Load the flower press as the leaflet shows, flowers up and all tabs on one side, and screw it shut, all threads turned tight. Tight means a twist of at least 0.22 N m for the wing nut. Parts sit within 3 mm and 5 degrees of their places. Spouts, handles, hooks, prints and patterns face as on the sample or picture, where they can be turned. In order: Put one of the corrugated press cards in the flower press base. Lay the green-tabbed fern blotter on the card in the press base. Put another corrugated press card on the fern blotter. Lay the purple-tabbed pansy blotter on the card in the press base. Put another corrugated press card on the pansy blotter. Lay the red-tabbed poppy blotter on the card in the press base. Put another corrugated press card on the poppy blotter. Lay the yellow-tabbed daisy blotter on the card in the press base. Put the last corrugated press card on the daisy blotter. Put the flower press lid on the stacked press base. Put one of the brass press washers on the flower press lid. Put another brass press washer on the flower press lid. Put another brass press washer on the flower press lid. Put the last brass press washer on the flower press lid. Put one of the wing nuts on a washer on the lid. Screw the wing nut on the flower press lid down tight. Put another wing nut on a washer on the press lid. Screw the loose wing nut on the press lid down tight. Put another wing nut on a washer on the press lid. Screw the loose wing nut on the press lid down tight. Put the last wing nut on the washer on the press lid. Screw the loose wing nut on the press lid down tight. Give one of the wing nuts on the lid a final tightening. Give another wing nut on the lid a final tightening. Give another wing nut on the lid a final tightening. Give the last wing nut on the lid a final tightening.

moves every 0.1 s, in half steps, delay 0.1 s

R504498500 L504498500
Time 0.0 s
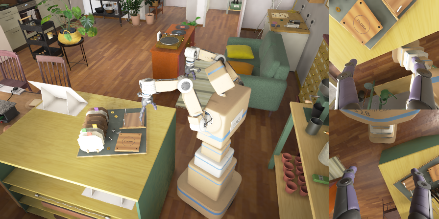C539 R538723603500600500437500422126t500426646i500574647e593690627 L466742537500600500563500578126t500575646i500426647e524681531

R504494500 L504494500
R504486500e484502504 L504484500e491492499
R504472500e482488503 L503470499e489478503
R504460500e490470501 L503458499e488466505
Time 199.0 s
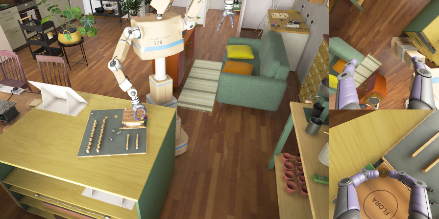C539 R448790578523595479436499423018t500481630i500515631e400704634 L616657701500600500412500453126t500575646i500426647e568598730

R501506503
R499506502
R499506502
hold
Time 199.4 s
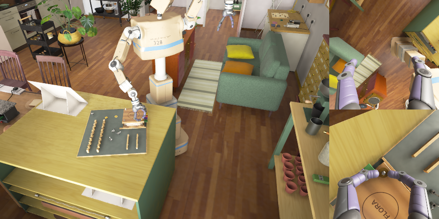C539 R448792578524595479436499423018t500481630i500515631e402705634 L616657701500600500412500453126t500575646i500426647e568598730

R500500504
hold
hold
Ri500497498
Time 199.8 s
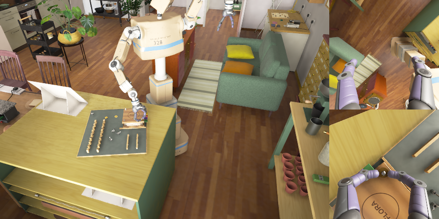C539 R448793578523595479436499423018t500481630i500515631e402705634 L616657701500600500412500453126t500575646i500426647e568598730

Rt500501500i500499500
Rt500499500i500501500
Rt500496500i500504500
Rt500494500i500506500
Rt500494500i500509500
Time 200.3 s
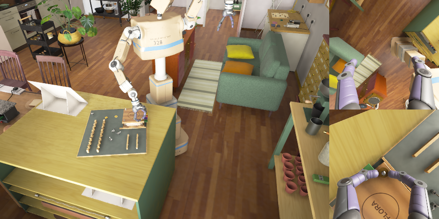C539 R448793578523595479436499423022t500479630i500517631e402705634 L616657701500600500412500453126t500575646i500426647e568598730

hold
Rt500499500
hold
hold
hold
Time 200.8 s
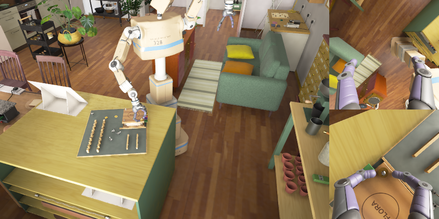C539 R448793578523595479436499423034t500474630i500525631e402705634 L616657701500600500412500453126t500575646i500426647e568598730

hold
R498492503
R494468506500496500500
R482446510502486501500
R450454526503460506500
R415480543507434511500
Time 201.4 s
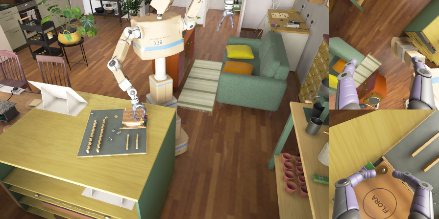C539 R446787578524595480439499421034t500474630i500525631e398703634 L616657701500600500412500453126t500575646i500426647e568598730

R396502555508420514500
R395510557507418516500
R394512558503416518500
R395512557502416517500
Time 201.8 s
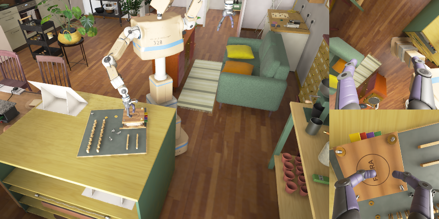C539 R427787588521598496486499401034t500474630i500525631e389696634 L616657701500600500412500453126t500575646i500426647e568598730

R394512558497414517500
R398512559495416516500
R396518559493416517500
R403524555492422514500
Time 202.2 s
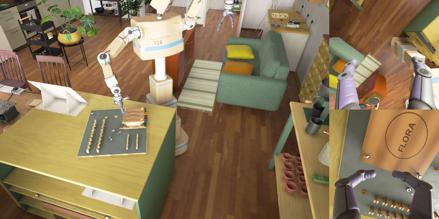C539 R405790599509600503544499410034t500474630i500525631e379691638 L616657701500600500412500453126t500575646i500426647e569598730

R433532539492444509500
R460538525495466504500
R485526510
R497508505499496502500
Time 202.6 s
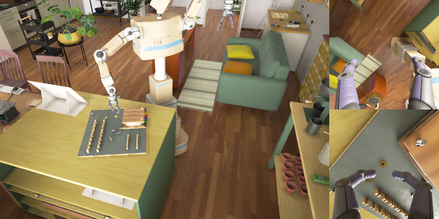C539 R390797607501600500577500436034t500474630i500525631e373689644 L616657702500600500412500453126t500575646i500426647e569598730

R501496503499500502500
hold
R501498503
R501514503500504500500
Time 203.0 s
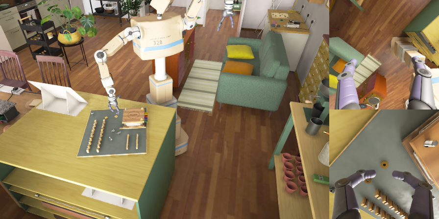C539 R389798608500600500578500437034t500474630i500525631e373690644 L616657701500600500412500453126t500575646i500426647e569598730

R503528502500508500500
R505534503e522522490
R503532502499504502500e523524493
R502528501e521524496
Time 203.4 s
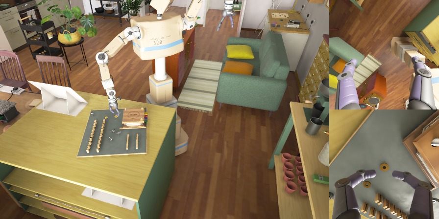C539 R390803608500600501576500435034t500474630i500525631e376694643 L616657701500600500412500453126t500575646i500426647e569598730

R500522504e517520498
R500510504
R501502503
hold
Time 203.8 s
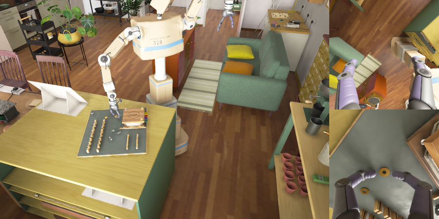C539 R390809608500600500575500434034t500474630i500525631e379697643 L616657701500600500412500453126t500575646i500426647e569598730

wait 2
R501498503
hold
R501500503
R501500503
R501496503
hold
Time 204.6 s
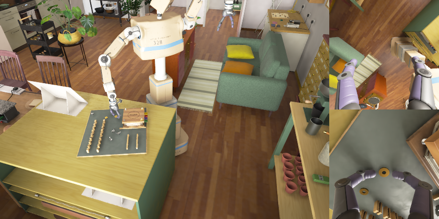C539 R390809607500600500575500434034t500474630i500525630e379698642 L616657701500600500412500453126t500575646i500426647e569598730

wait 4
Rt500504500i500498500
Rt500507500i500495500
hold
Ri500495500
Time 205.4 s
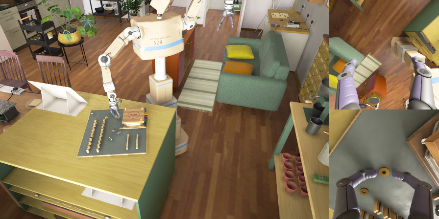C539 R390809607500600500575500434029t500478630i500523631e379697642 L616657701500600500412500453126t500575646i500426647e569598730

Ri500495500
Rt500501500i500495500
Rt500502500i500495500
Rt500503500i500495500
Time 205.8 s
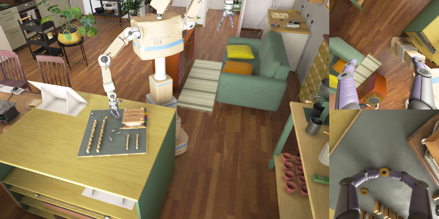C539 R390809607500600500575500434020t500482630i500517631e379697642 L616657701500600500412500453126t500575646i500426647e569598730

Rt500499500i500499500
R501498503t500501499i500496498
Rt500502498i500495497
hold
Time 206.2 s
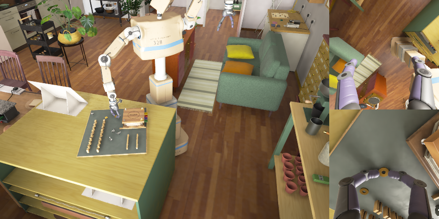C539 R390809607500600500575500434018t500482630i500516631e379697642 L616657701500600500412500453126t500575646i500426647e569598730

Rt500504498i500494497
hold
R501498503
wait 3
R501500503
hold
hold
R501474503
R502448504
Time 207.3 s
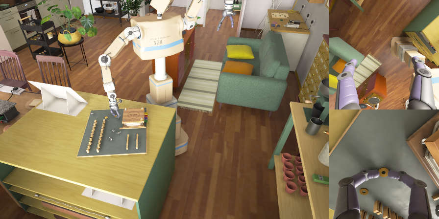C539 R390809608500600500575500434017t500482630i500515630e379698642 L616657701500600500412500453126t500575646i500426647e569598730

R510422503500492500500
R525412505501478498500
R548412505500456500500
R569422505500438500500
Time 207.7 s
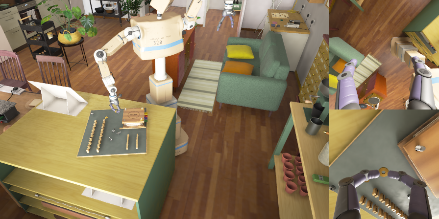C539 R393794608500600500581500442017t500482630i500515630e373688643 L616657701500600500412500453126t500575646i500426647e569598730

R582432506501426498500
R580444505501426498500
R560478505500446500500
R538504506500464500500
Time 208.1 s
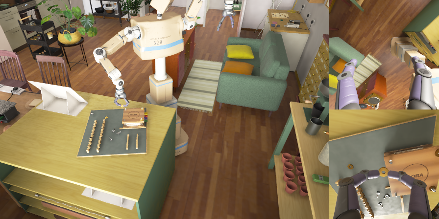C539 R409781608500600499599499487017t500482630i500515630e373684640 L616657701500600500412500453126t500575646i500426647e569598730

R518514506
hold
R501498503500500500500
hold
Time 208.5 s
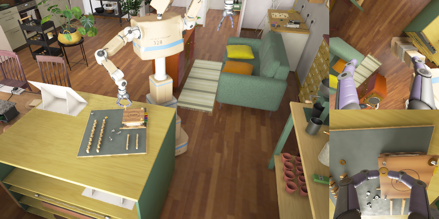C539 R412784609500600500600500498017t500482630i500515630e376686639 L616657701500600500412500453126t500575646i500426647e569598730

R501498503
R502508508
R502518513497500501500
R502522513495500501500
R502518508
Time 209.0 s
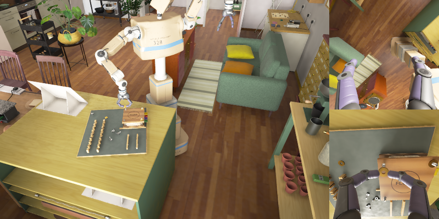C539 R412786610500600499600500498017t500482630i500515630e376687639 L616657701500600500412500453126t500575646i500426647e569598730

R501508505
hold
R501498503
hold
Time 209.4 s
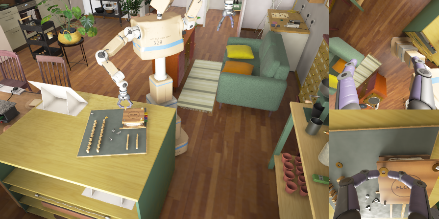C539 R412789610500600498600500498017t500482630i500515630e377689640 L616657701500600500412500453126t500575646i500426647e569598730

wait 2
R499498502
R499502502
R501506503
R502506501
R501506503
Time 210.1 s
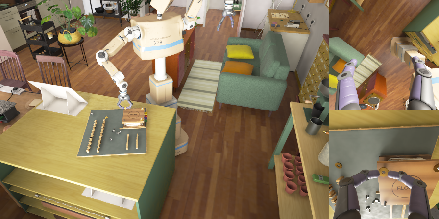C539 R412790610500600498600500498017t500482630i500515630e377689640 L616657701500600500412500453126t500575646i500426647e569598730

R501506503
R501508503
R501508503
R500506504
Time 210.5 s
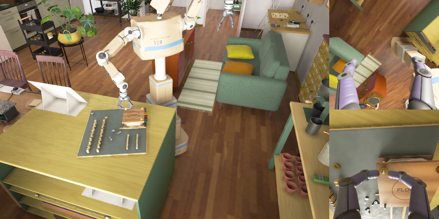C539 R412792610500600498600500498017t500482630i500515630e378690640 L616657701500600500412500453126t500575646i500426647e569598730

R498502503
hold
R501498503
hold
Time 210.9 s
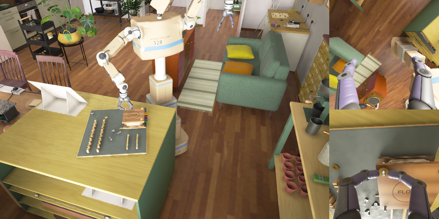C539 R412793610500600498600500498017t500482630i500515630e378691640 L616657701500600500412500453126t500575646i500426647e569598730

Rt500503499i500496499
Rt500501500i500499500
Rt500499500i500501500
Rt500496500i500503500
Rt500494501i500506500
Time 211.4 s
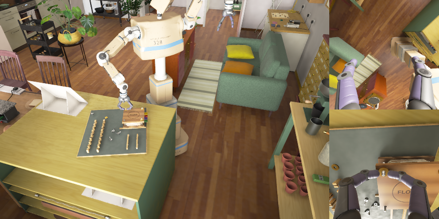C539 R412793610500600498600500498017t500482630i500515631e378691640 L616657701500600500412500453126t500575646i500426647e569598730

Rt500493500i500509500
hold
Ri500505500
hold
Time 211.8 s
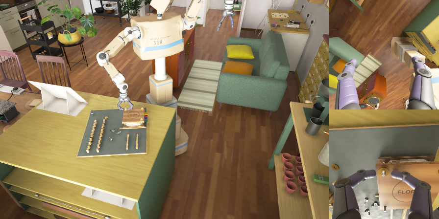C539 R412793610500600498600500498032t500475630i500523631e378691640 L616657701500600500412500453126t500575646i500426647e569598730

hold
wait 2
R499492502
R499474502
R490458501497504501500
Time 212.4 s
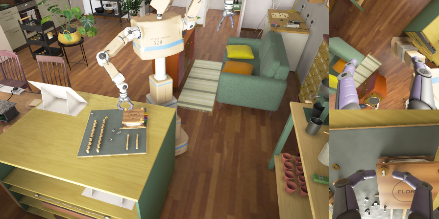C539 R412792610500600498600500498034t500474630i500525631e378691640 L616657701500600500412500453126t500575646i500426647e569598730

R462464498492518502500
R430486494487532502500
R410510491483540502500
R407522489482542503500
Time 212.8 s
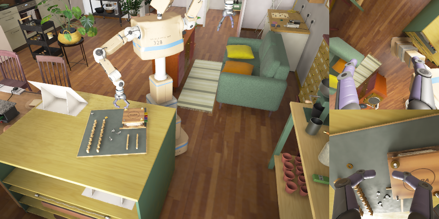C539 R402787609498600492599501483034t500474630i500525631e372685643 L616657701500600500412500453126t500575646i500426647e569598730

R404528490481542505500
R407530489482542508500
R408528490483540509500
R416526490483540509500
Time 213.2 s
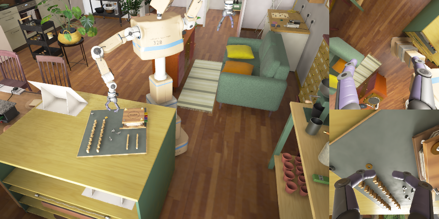C539 R383794606490598481589501455034t500474630i500525631e367683647 L616657701500600500412500453126t500575646i500426647e569598730

R432520493486532508500
R451514497490522506500
R475504499495512504500
hold
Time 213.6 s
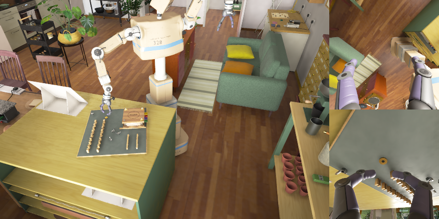C539 R369798604481595476578500437034t500474630i500525631e367685649 L616657701500600500412500453126t500575646i500426647e569598730

hold
hold
R502514504
R502530504498500499500
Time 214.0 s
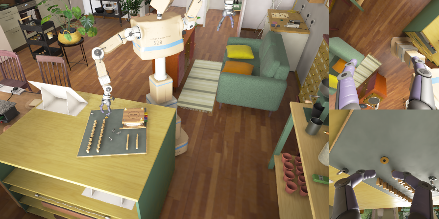C539 R369798604480595476577501437034t500474630i500525631e367686649 L616657701500600500412500453126t500575646i500426647e569598730

R501536505
R501534503e517524494
R501528503e518524492
R502520501
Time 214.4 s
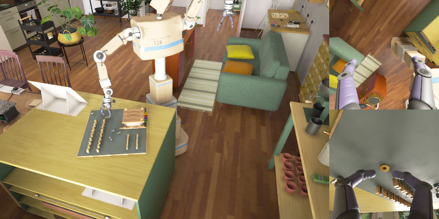C539 R369806604481595476577500437034t500474630i500525631e370691649 L616657701500600500412500453126t500575646i500426647e569598730

R501510505
hold
R501498503
R501498503
Rt500506500i500495500
hold
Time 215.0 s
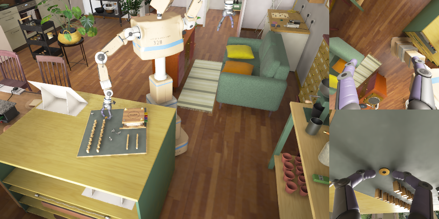C539 R369809604480595476577500437034t500474630i500525630e371694648 L616657701500600500412500453126t500575646i500426647e569598730

hold
Rt500503500i500495500
R501498503i500495500
Rt500502500
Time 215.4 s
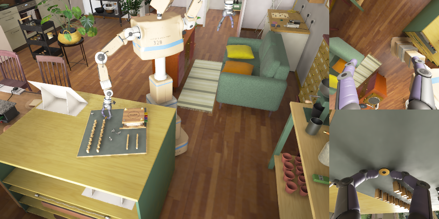C539 R369809604481595476577500437024t500480630i500520630e371694648 L616657701500600500412500453126t500575646i500426647e569598730

Rt500503500i500495500
Rt500503500i500496500
Rt500503500i500495500
Rt500499500i500499500
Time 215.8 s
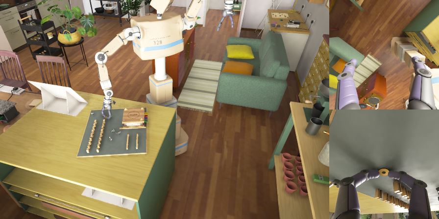C539 R369809604480595476577500437017t500482630i500516630e371694648 L616657701500600500412500453126t500575646i500426647e569598730

Rt500501499i500496498
Rt500502498i500495497
Rt500504499
Rt500504499i500495498
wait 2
R505470499500498500500
R516444493500492500500
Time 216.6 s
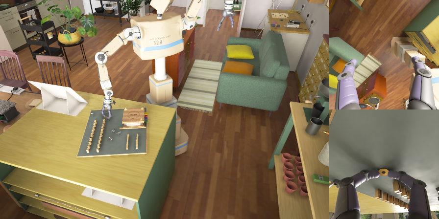C539 R369809604480595476577500437017t500482630i500515630e371694648 L616657701500600500412500453126t500575646i500426647e569598730

R540434475500480500500
R571442458500468500500
R589452448500460500500
R593456443500458500500t500502498i500496498
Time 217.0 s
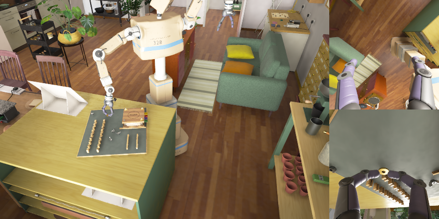C539 R377798599484595474585500447016t500482630i500515631e369687647 L616657701500600500412500453126t500575646i500426647e569598730

R592460442500458500500t500502499
R593460443500458500500
R593458443500458500500
R590460446500458500500i500497499
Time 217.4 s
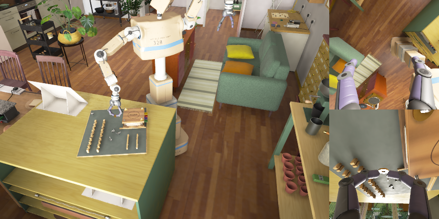C539 R397790587492595470597500475016t500482630i500515631e374688641 L616657701500600500412500453126t500575646i500426647e569598730

R574468457500466500500
R556474468500476500500
R530484485500488500500
hold
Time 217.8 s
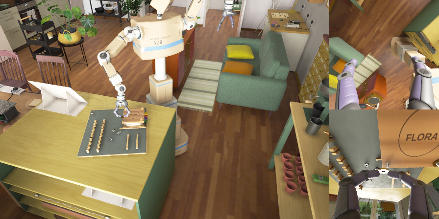C539 R412784577500595469600500499016t500482630i500515631e382689635 L616657701500600500412500453126t500575646i500426647e568598730

hold
hold
hold
hold
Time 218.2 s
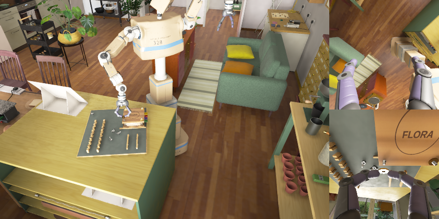C539 R414783576500595470600500501016t500482630i500515631e383689635 L616657701500600500412500453126t500575646i500426647e568598730

R501502503488500500500
R501506503479500500500
R500510504469500501500
R502512504465500500500
